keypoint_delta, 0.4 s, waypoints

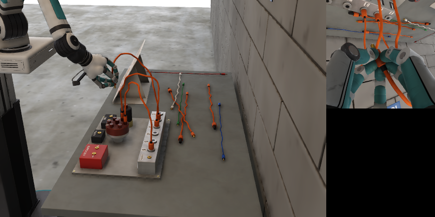R -201 515 1372, 55 69 46, 26 -67 69, 14, tips 0 -18 146, 12 -5 146, 9 10 146, -9 10 146, -12 -4 146. Base. Camera 832, 0 42 91, 100 0 0

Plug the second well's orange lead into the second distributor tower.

R492632461474494535471512511t500517490i477508483m484480484r515481484l521507484 B500500500
